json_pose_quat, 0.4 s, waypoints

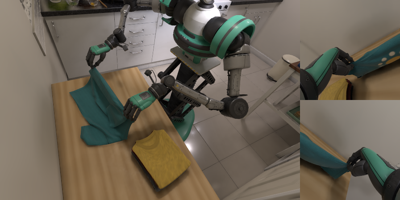R 572 -195 921, 45 7 -89, 89 5 46, 0, tips 15 46 121, 20 59 125, 4 57 124, -12 54 122, -28 56 109. L 561 181 920, 46 2 -89, -89 -4 -46, 0, tips 18 -47 122, 25 -59 127, 4 -53 125, -13 -48 122, -27 -50 109. Base. Camera 749 517 1485, -43 -49 -76, -82 56 11
{"right": {"position": [0.572, -0.195, 0.921], "rotation": [0.148, 0.663, 0.711, 0.184], "gripper": 0.000, "thumb": [0.015, 0.046, 0.121], "index": [0.020, 0.059, 0.125], "middle": [0.004, 0.057, 0.124], "ring": [-0.012, 0.054, 0.122], "little": [-0.028, 0.056, 0.109]}, "left": {"position": [0.561, 0.181, 0.920], "rotation": [0.173, -0.702, 0.672, -0.162], "gripper": 0.000, "thumb": [0.018, -0.047, 0.122], "index": [0.025, -0.059, 0.127], "middle": [0.004, -0.053, 0.125], "ring": [-0.013, -0.048, 0.122], "little": [-0.027, -0.050, 0.109]}, "base": [0.000, 0.000, 0.000]}

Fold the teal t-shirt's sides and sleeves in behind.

{"right": {"position": [0.548, -0.196, 0.905], "rotation": [0.157, 0.661, 0.708, 0.191], "thumb": [0.019, 0.069, 0.109], "index": [0.020, 0.042, 0.118], "middle": [0.005, 0.051, 0.122], "ring": [-0.013, 0.054, 0.122]}, "left": {"position": [0.538, 0.179, 0.904], "rotation": [0.184, -0.699, 0.669, -0.172], "thumb": [0.020, -0.071, 0.109], "index": [0.020, -0.036, 0.117], "middle": [0.004, -0.046, 0.121]}}
